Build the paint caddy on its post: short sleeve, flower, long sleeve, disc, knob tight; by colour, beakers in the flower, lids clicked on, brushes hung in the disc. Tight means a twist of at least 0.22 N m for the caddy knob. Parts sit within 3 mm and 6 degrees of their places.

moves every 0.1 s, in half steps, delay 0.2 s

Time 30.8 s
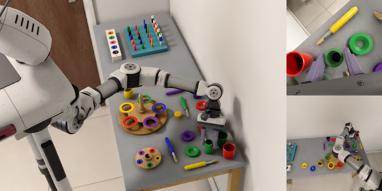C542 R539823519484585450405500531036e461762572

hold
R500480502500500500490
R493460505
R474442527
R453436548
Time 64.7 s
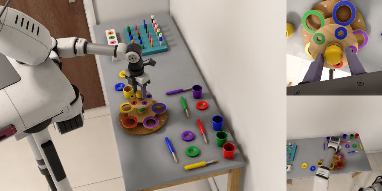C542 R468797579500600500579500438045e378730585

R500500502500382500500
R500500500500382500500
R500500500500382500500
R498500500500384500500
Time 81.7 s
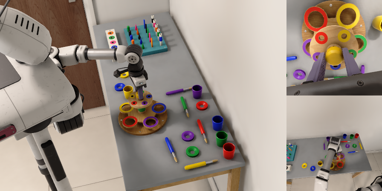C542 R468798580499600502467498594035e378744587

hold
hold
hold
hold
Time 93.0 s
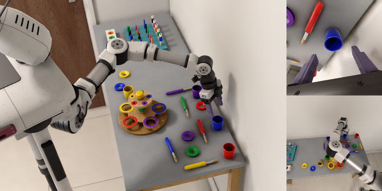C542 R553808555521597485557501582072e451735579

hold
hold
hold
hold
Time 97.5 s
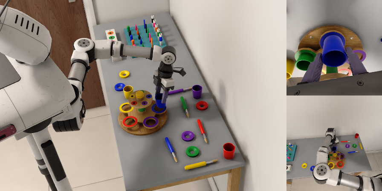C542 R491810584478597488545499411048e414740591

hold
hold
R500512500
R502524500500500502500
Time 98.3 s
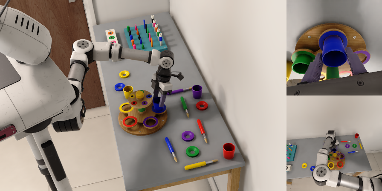C542 R488816583476596488545500410048e412741591

R500512500
hold
R500500500
hold
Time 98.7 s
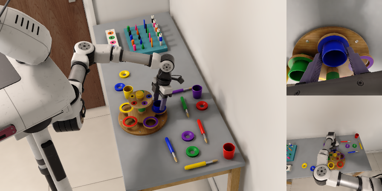C542 R488820583476596488544500410059e413744592

hold
R500484500
R500464502500498498500
R496452514500492498500
R488452527503482496500
R479460548505466495500
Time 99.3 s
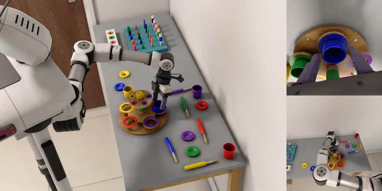C542 R488817583477597488545500411061e412742592

R470468566505452493511
R465474576507442491500
R463478576509438491500
R456482568511438493500
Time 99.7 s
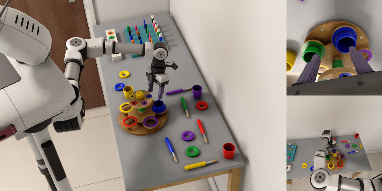C542 R484808592483598486563500423061e404738591

R449488563511438493500
R440496552511440495500
R431504545513440496500e428496484
R422512535512440498500
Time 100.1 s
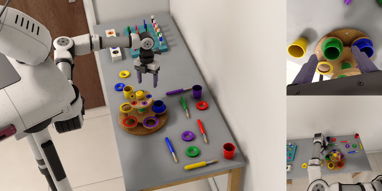C542 R475804607495599489590500457072e391734590

R417518529512440500500
R420524521510446501500
R433526515508456501500
R458532508504474501500
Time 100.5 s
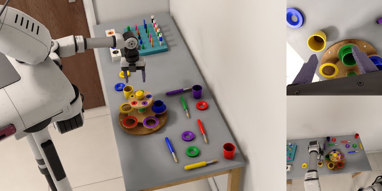C542 R462806614500600495600500494072e376733585

R483534504
R498524500500498500500
R500510500
hold
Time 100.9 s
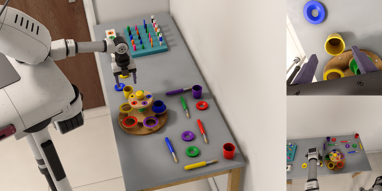C542 R450813617500600500598500520072e369734583

R500500500
R502502500
R502512500
R504526503
R503536505
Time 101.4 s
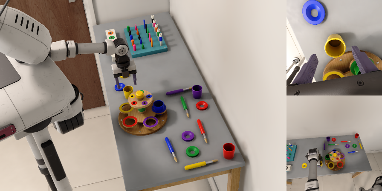C542 R450814617500600500598500520072e369735583

R502540502
R500534502
R500526500
R500514500
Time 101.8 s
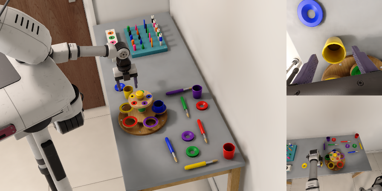C542 R451821618500600500598500520072e370738584

R500504500500502500500
hold
R500500500500500500467
hold
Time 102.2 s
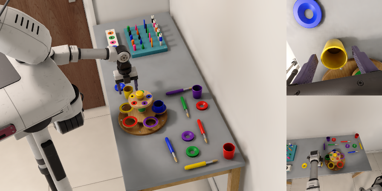C542 R451824618500600500598500520072e370740584

hold
hold
hold
hold
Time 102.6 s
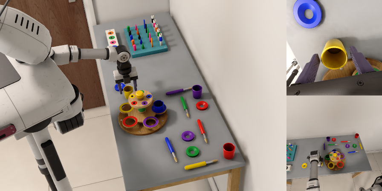C542 R451824618500600500598500520057e370740584

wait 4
R500482500500498500500
R499462496500494500500
R488442482500476500500
R477438462500458500500
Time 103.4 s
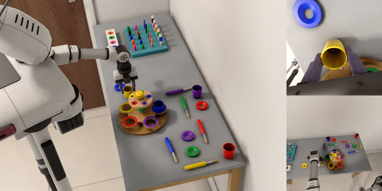C542 R451823618500600500598500520049e370739584

R469442445500444500500
R467456435498440500500
R474474426498438500500
R485492419498440500500
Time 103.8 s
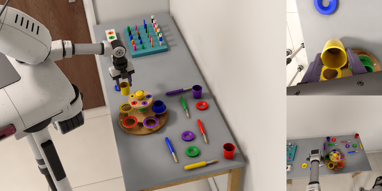C542 R447811611500600501590499545049e364731580

R505506420498446502500
R520514432498458502500
R531516454498476500500
R532512472
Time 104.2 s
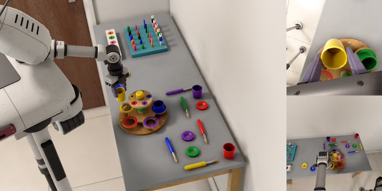C542 R444809595500600500564500577049e359724575

R522506487
hold
hold
hold
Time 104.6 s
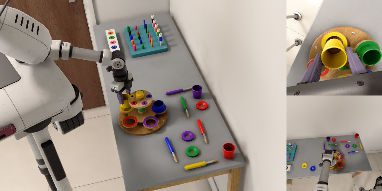C542 R449811588500600500555500583049e364725578

R500512502
R498524502502500502500
R498536500e505522509
R500540500502500500500
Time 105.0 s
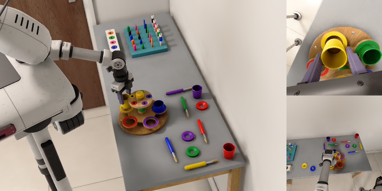C542 R450812588500600500555500583049e364725578

R500538500
R500528500500500500512
R500516500
hold
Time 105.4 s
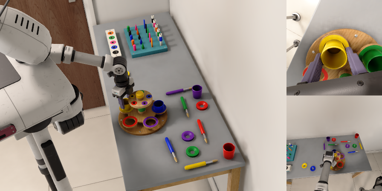C542 R449819588500600501555500583049e365730580

hold
hold
hold
hold
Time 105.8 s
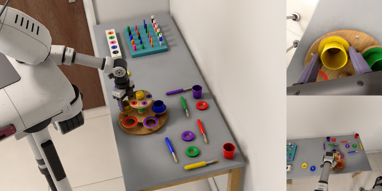C542 R449821588499600501555500583061e365731580

hold
R500478500
R500454500
R500426500
R504408499500506500500
R515394494500528500500
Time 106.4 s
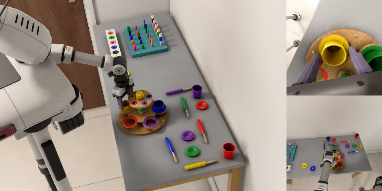C542 R449819588499600501555500583061e364728579

R526390488500552500500
R544402478500566500500e523482505
R559422468500570500500e541516526
R572450460500570500500e559530539
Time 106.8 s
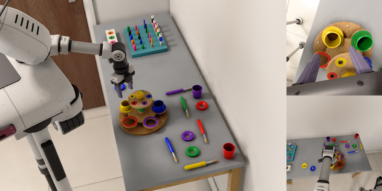C542 R452796587500600501569499572061e364718576

R581470457500570500511e575524541
R581486453500570500500
R579494453500570500500
R576498452500568500500
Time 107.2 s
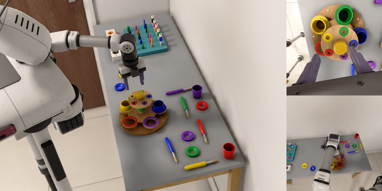C542 R466784579500600501595500531061e375721582

R572500450500568500500
R570500449500568500500
R570500451500568498500
R568502451500568498500
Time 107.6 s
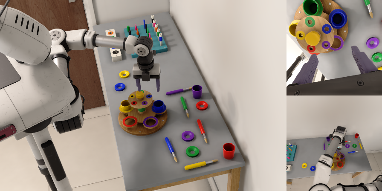C542 R481783569500600501598500482072e392723587

R566502451500568500500
R566504451500568500500
R566504451500568500500
R566506451500570500500
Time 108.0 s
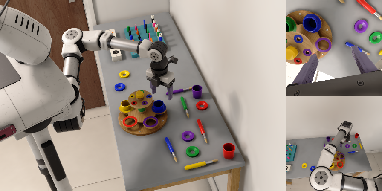C542 R495784559500600500578500438072e409726589

R565506453500570500500
R567508453498568498500e577524487
R567510453500568498500e577526483
R567512455500568498500
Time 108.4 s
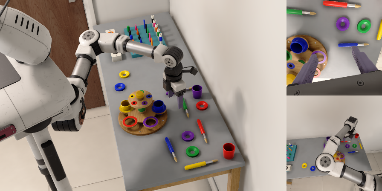C542 R509785549500600500539500408072e427728587

R569514455500568500500
R571516456500568500500
R571520454500570500500
R572522452500570498500
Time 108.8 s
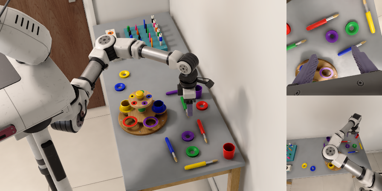C542 R523787539500600500491500400072e443733583

R572524452500568498500
R574528452500568498500
R576532450500570498500
R576538448500570498500
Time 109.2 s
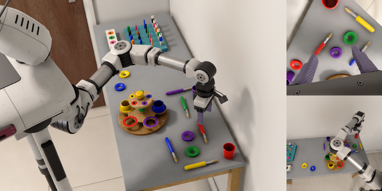C542 R538791529500600500445499416072e459737574

R574548448500568498500
R565564455500564498500
R549576465500558498500
R527572482500540500500
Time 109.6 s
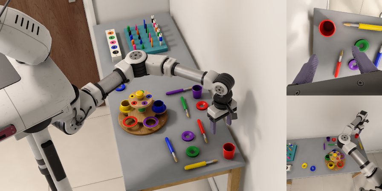C542 R551798520499600500415499447072e473742562

R511554493500518500500
R502528500500506498500
hold
hold
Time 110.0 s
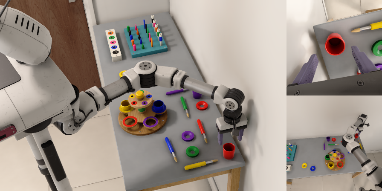C542 R560813514499600500402499479072e479749555

hold
R498512500500498500500
R496526497
R497538495
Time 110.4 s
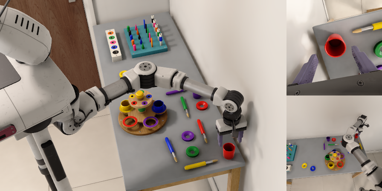C542 R560814514500600500402500480072e479750556

R499540496
R498534498
R500524500
R500512500
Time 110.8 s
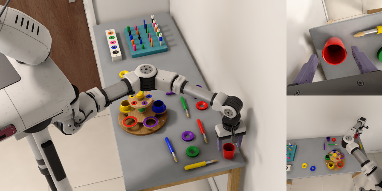C542 R559822513500600500402500480072e479753555

R500506500
hold
R500500500500500500468
hold
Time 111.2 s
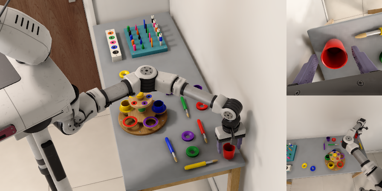C542 R559824513500600500402500480072e479755555

hold
hold
hold
hold
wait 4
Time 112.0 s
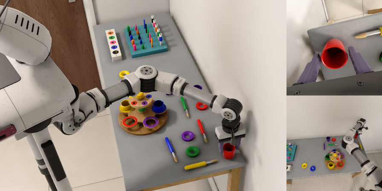C542 R559824513500600500402500480052e479755555

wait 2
R500480500
R496456499500502500500
R476432501500510500500
R449420503500516500500
